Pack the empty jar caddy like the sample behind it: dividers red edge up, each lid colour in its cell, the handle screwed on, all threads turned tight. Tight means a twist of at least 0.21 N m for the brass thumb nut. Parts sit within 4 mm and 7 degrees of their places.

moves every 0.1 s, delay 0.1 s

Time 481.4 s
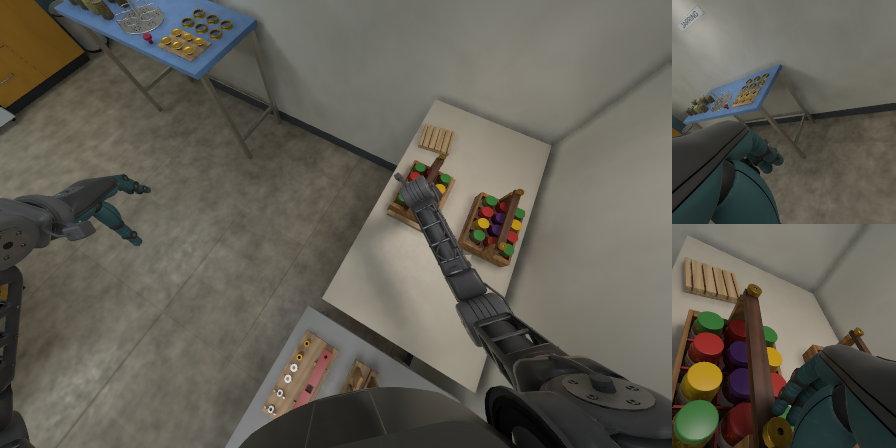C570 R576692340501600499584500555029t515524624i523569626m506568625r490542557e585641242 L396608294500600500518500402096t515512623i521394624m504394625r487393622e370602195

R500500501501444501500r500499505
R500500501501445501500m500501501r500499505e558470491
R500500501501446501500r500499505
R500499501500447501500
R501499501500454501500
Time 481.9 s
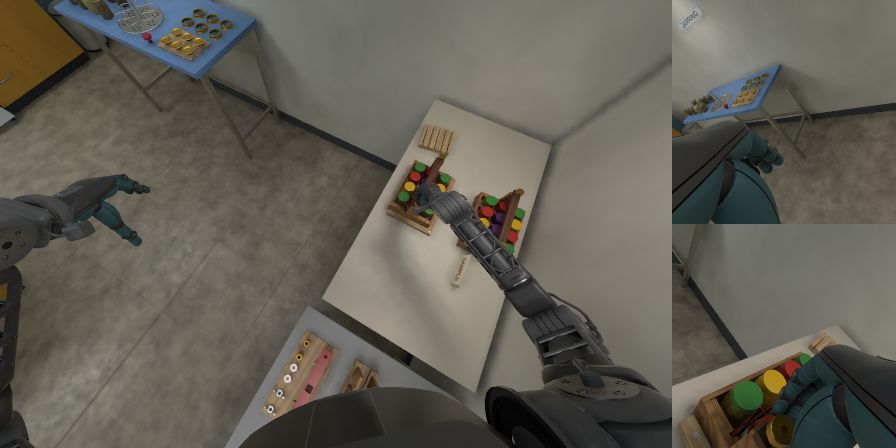C570 R575693339501600499488501599030t515524624i523569626m506569626r490541565e619624237 L396608294500600500518500402096t515512623i521394624m504394625r487393622e369602195

R503499502501462501500
R502499502500467501500
R502499502500468501500
R502499502500467501500r500500501
R501499502500466501500
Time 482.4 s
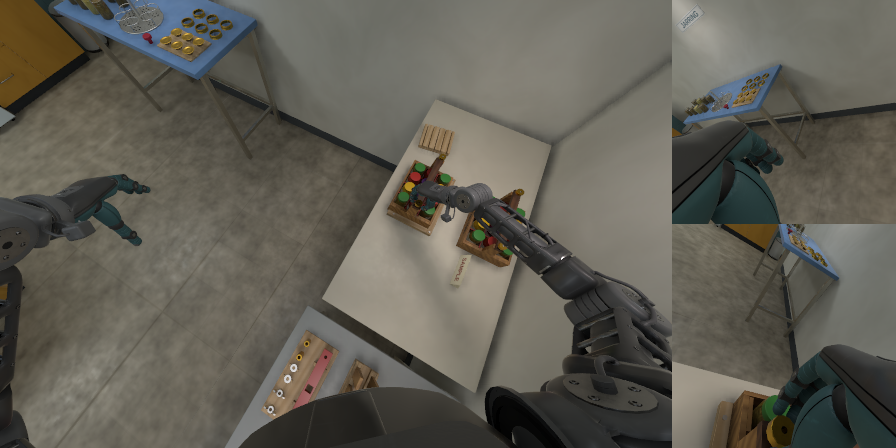C570 R577693339501600500435501576030t515524624i523569626m506569626r490541565e626612245 L396608294500600500518500402096t515512623i521394624m504394625r487393622e369602195

R500499501500464501500
R499499500501459501500
R499499500501453500500
R499499501501448500500
R499500501501446500500
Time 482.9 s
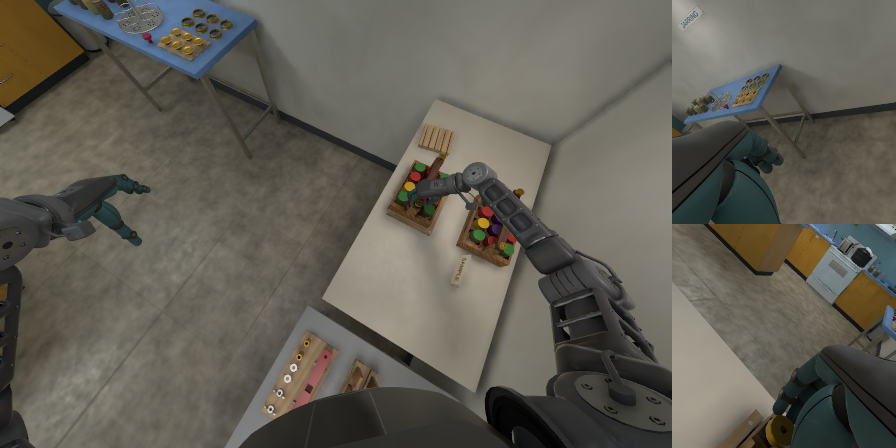C570 R577692339500600500401500511030t515524624i523569626m506569626r490541566e618614256 L396608294500600500518500402096t515512623i521394624m504394625r487393622e369602195

R500500500501445499500
R500500500500444499500e453484548
R500500500500444499500
R501499501501448499500
R501500500500467498500
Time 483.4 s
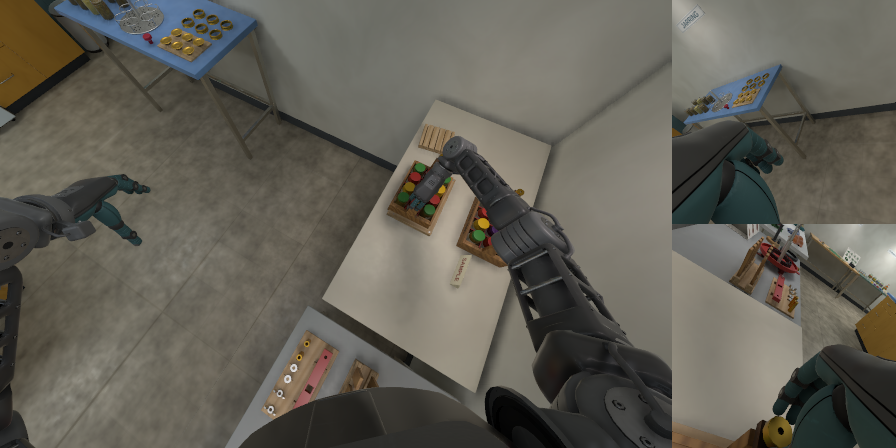C570 R577692340498600500445499417030t515524624i523569626m506569626r490541566e591609282 L396608294500600500518500402096t515512623i521394624m504394625r487393622e370602195

R501500500500487498500
hold
hold
hold
hold
Rt500505500i501494500m500494500
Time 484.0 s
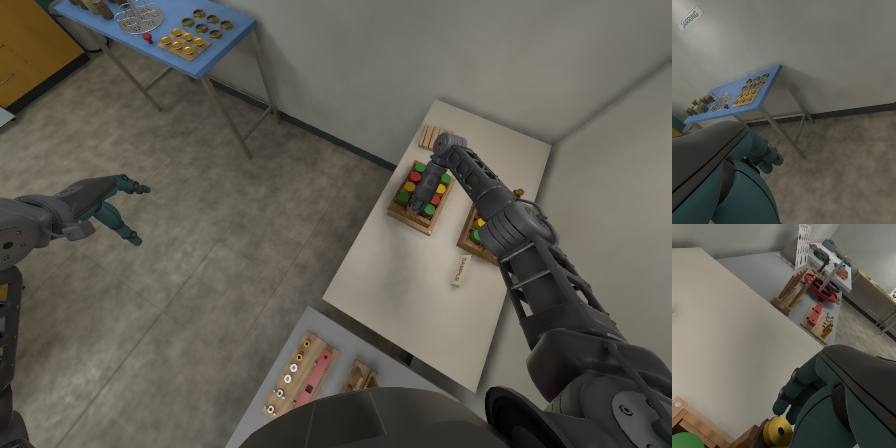C570 R577692340500600500455500411030t515524624i523569626m506569626r490541566e588608284 L396608294500600500518500402096t515512623i521394624m504394625r487393622e370602195

R499500499
Rt500505500i500494500m500494500
R500500499500501500500t501500500i500494500m500494500
R499501500500505500500t501500500i500494500m500494500
R500501500500511500500t501504499i500498499m500499499
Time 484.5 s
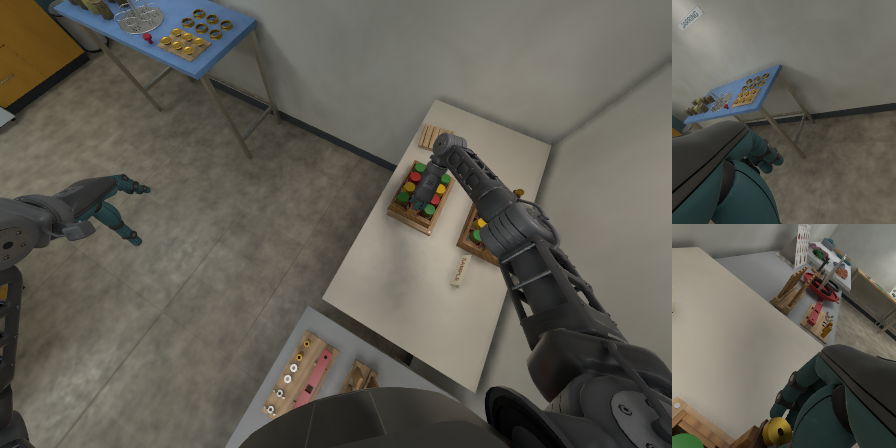C570 R577692339500600500452500412022t515525625i524562626m506561626r490541566e589608283 L396608294500600500518500402096t515512623i521394624m504394625r487393622e370602195

R500500500500520500500t501513497i499496498m500497498r500500499
R501500500499530500500t502521494i498493497m500494496r500500497
R500500500499542500500t503524493i498490497m500491496e536508474
R500500500500551500500m500491496r500500497
R500500499500556501500i498489497r500500497
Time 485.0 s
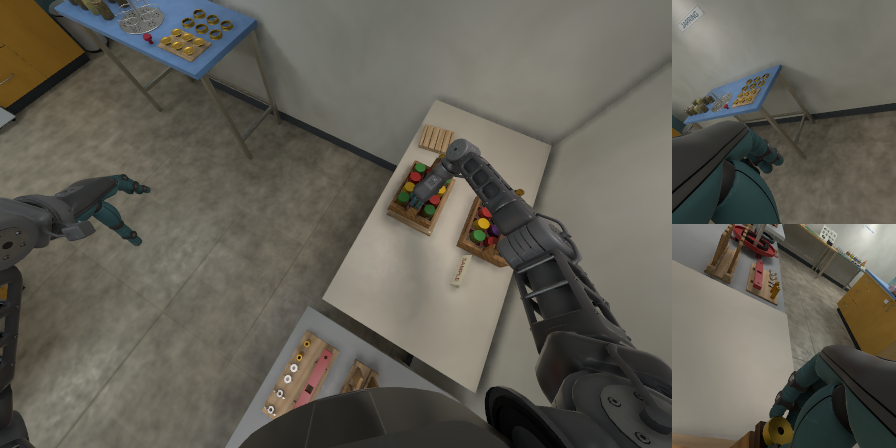C570 R577692340501600500415501448019t514528624i524562626m506561625r490541564e599611276 L396608294500600500518500402096t515512623i521394624m504394625r487393622e370602195

R500500499500556501500t504521494i498489496e545504453
R500500499500555501500r500500497
R500500499500552501500
R500500499500545501500t505522494r500501497
R500500499500537501500
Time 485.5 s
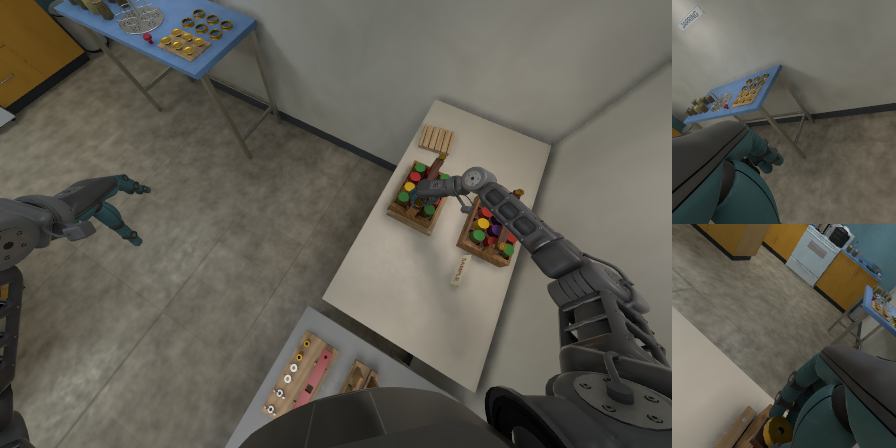C570 R577693340501600500409501542019t513528624i524561625m506561625r490541559e621612254 L396608294500600500518500402096t515512623i521394624m504394625r487393622e370602195

R500500498500533501500
R499501498500532500500t505521493m499490495r500501498
R499501498500531500500
R498500498500530501500e500509486
R498500499500530501500
